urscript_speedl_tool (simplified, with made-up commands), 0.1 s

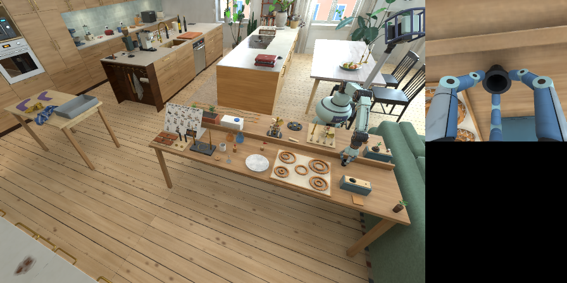R 1026 1183 1047, 0 100 -1, 51 0 -86, 48, tips 0 -31 146, 28 17 146, -29 16 147. Base. Camera 1236, -3 66 75, 100 5 0

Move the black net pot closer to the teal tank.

speedl(in_tool([-0.002, 0.001, -0.008, 0.00, 0.00, 0.00]), a=5)
rq_move(169)
set_thumb([0.000, -0.090, 0.023])
set_index([0.118, 0.062, 0.035])
set_middle([-0.129, 0.054, 0.038])
set_base([0.000, 0.000, 0.00])
